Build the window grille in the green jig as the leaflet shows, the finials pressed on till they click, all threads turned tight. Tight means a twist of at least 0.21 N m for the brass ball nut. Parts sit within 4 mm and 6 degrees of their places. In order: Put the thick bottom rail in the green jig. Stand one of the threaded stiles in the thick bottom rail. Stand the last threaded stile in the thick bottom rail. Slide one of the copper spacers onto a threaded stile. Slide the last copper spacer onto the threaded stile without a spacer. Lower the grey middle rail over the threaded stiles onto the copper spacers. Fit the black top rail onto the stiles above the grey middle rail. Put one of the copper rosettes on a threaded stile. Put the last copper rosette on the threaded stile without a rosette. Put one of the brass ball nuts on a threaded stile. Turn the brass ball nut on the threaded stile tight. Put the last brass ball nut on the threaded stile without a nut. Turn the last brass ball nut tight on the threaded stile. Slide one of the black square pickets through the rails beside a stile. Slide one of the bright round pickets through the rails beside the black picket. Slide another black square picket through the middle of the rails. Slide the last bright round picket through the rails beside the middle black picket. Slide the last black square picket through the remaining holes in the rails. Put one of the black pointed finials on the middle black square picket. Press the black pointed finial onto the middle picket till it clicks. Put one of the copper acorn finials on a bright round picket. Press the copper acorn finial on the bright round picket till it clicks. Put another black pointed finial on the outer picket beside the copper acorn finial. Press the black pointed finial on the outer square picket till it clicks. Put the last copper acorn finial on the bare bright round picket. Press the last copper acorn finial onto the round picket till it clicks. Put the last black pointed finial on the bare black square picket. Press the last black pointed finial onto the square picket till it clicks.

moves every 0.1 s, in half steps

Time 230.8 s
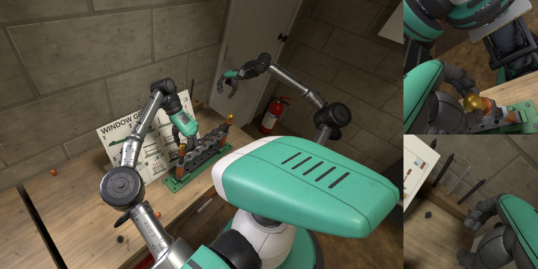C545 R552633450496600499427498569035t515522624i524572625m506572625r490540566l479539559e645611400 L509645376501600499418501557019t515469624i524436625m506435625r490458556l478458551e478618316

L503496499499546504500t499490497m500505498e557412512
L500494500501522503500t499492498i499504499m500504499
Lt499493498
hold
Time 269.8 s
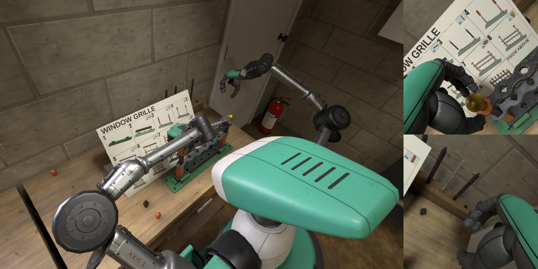C545 R556634454496600499432498573035t515522624i524572625m506572625r490540566l479539559e646613400 L509645375500600501556500417035t515478624i524428625m506428625r490460566l478461559e470596287

R557522541499522502500e521540497
R560530543497524501500e520548499
R559540542497526501500e515558503
R549548538496526499500e507568507
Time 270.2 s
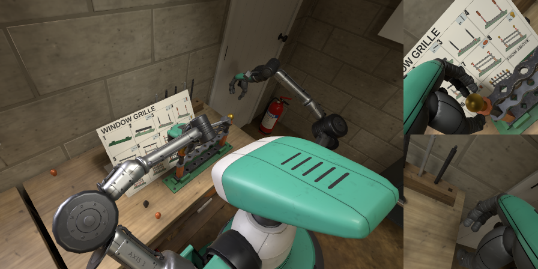C545 R568641462494600498445498584035t515522624i524572625m506572625r490540566l479539559e650624400 L510645375500600501556501417035t515478624i524428625m506428625r490460566l478461559e470596287

R533554534496524499500
R514556529495522497500e483568518 Le498500499
R496552521495518497500e471556522
R477540513498514496500
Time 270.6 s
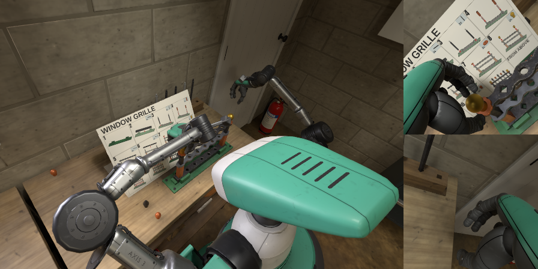C545 R570651468494600495457502590035t515522624i524572625m506572625r490540566l479539559e647638404 L510644375500600501556501417035t515478624i524428625m506428625r490460566l478461559e470596287

R462536506501512496500
R452522504503508495500e449538526
R450512500504506493500e447526525
R453502498506504494500e455516520
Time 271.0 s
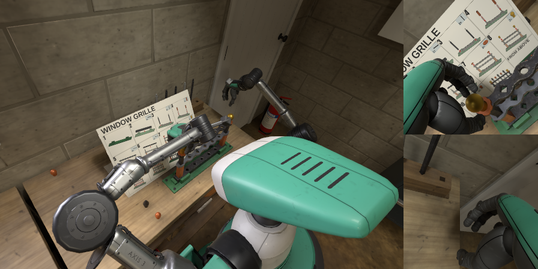C545 R560656468499600497463502593035t515522624i524572625m506572625r490540566l479539559e637647409 L509645375500600501556501417035t515478624i524428625m506428625r490460566l478461559e470596287

R460498495505502496500e463510516
R470494494504502498500
R483496496
R494498498
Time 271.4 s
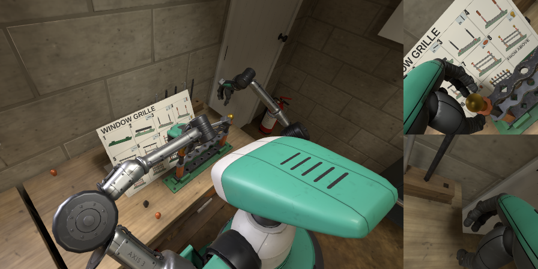C545 R555656468500600499464501593035t515522624i524572625m506572625r490540566l479539559e631649412 L509645375500600501556500417035t515478624i524428625m506428625r490460566l478461559e470596287

hold
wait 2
Rt501499501i500503501m500499500
Rt500491502i498512502m499490494
Rt500479502i496523501m499478477
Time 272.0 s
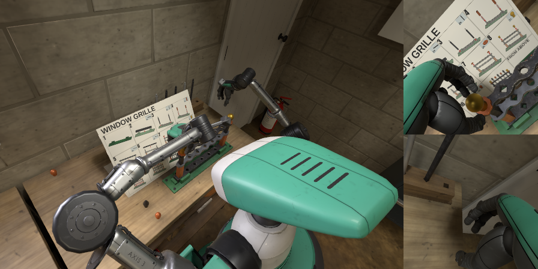C545 R555656468500600499464501593041t515516625i523580627m506565621r490540566l479539559e630649412 L510645375500600501556500417035t515478624i524428625m506428625r490460566l478461559e470596287

Rt500472499i495528498m500474459
Rt501476497i494522496m500484460
Ri497511497m501494477
Ri497504498m501498491
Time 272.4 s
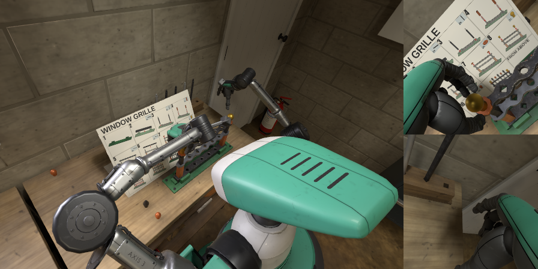C545 R555656468500600499464501593070t515489623i517605624m506543578r490540566l479539559e630649412 L509645375500600501556500417035t515478624i524428625m506428625r490460566l478461559e470596287

Rm500500495
hold
R492492504502502501500t499510501i499488502m500501498 L500488500
R479480513499504504500t499515501i499482502 L500468500e506486492
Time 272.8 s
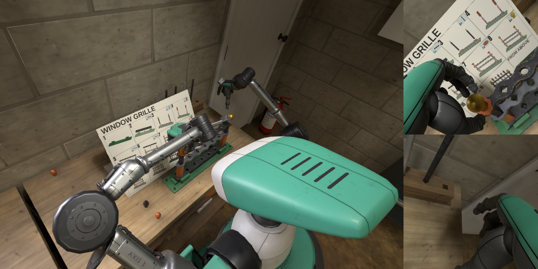C545 R554655469499600500465500594062t515494624i515599625m506544574r490540566l479539559e630649412 L510643375500600500556500417035t515478624i524428625m506428625r490460566l478461559e470596287

R461468522496510509500t500515501i500483502 L492458494e506484484
R446460531496514514500t500512500i500487500 L476464486
R432456537497520519500t500513500i500488500 L451476472
R423450540497524522500t500513500i500489500 L426486460
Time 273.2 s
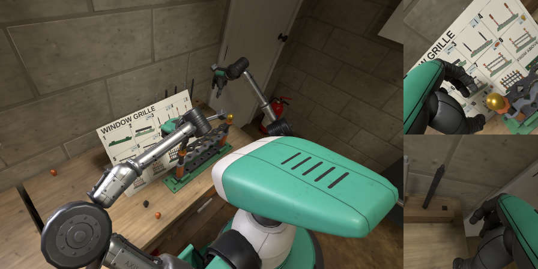C545 R542646475488599497476500597036t515511624i515580625m506544574r490540566l479539559e615648416 L503636371500600501556500417035t515478624i524428625m506428625r490460566l478461559e469595282

R419452542497524522500t500512500i500488500 L411494450
R416456543499522519500t500509500i500488500 L402498444500498500500e470532415
R419466542500520514500t500509500i500494500 L402500442500496500500e477532412
R428472539501516513500t500508500i500495500 L402502442500496500500e482538416
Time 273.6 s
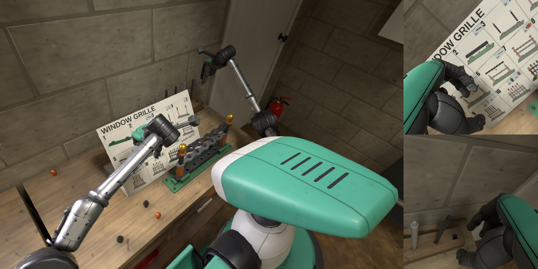C545 R524638484476597497490501600018t515523625i515569626m506544574r490540566l479539559e595641417 L483636360501600501557500418035t515478624i524428625m506428625r490460566l478461559e462602264

R442480533501512510500t501507499i501490498m500500499r500500499 L402506442500496500500e486544421
R456490526502508508500t500501500i500497500m500499500r500500501 L402508442499494502500e492542425
R473494516t500504499i500495499m500500499r500500501 L402510442499492502500e500536432
R490500508502502501500t501515496i502487496m500500498r500500498l500500498 L404516443499490502500
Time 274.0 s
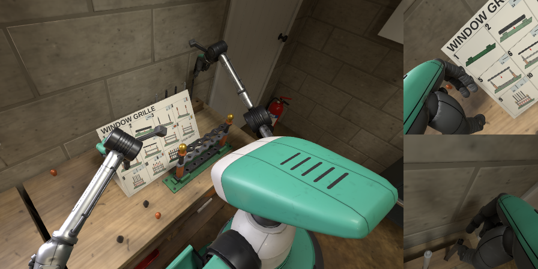C545 R516636489471596499495500600009t515529624i516562625m506543574r490540566l479539559e584635415 L462639347501600501561500421035t515478624i524428625m506428625r490460566l478461559e460610248

Rt500501500i500502500m500501500r500500499l500500501 L409524446500486500500
Rt500496501m500500501l500500501 L419534453500482500500
Rt499492502r500500501 L436536467499482502500
Ri499504501 L457534481499484502500
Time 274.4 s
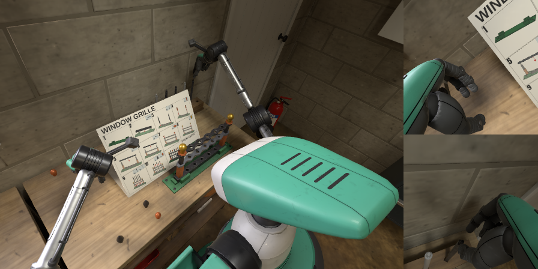C545 R515636489471596499495500600011t515529624i516565625m506543574r490540566l479539560e584635415 L447645339501600501570500428035t515478624i524428625m506428625r490460566l478461559e461618239

L478524493500490500500
L494512498500496500500
hold
hold
L500498500
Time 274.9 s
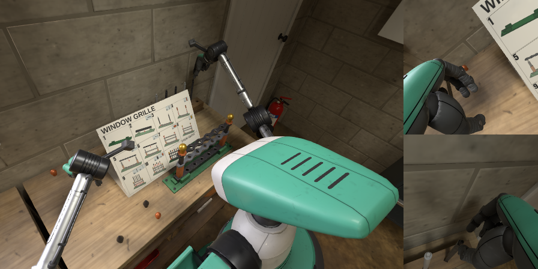C545 R516636489471596499495500600012t515528624i515566625m506543574r490540566l479539560e584635415 L445648338501600501572500430035t515478624i524428625m506428625r490460566l478461559e461620238

hold
R499508502
R498526506501496498500
R498540506
R499546504
